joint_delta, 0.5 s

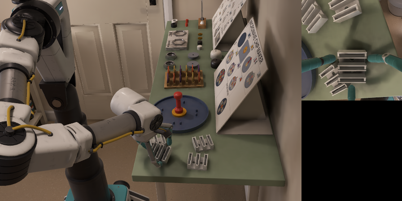R joints 66 77 -93 127 -105 49 14, 355 -180 890, 17 37 -91, -79 -51 -35, 71, tips 0 -42 199, 36 21 200, -37 21 199. Torso joints 430. Base. Camera 477 -1017 1680, -13 81 -57, 99 9 -9

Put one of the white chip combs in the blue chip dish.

R499500500500501499498484t500506500i494497500m506498500 B500500500
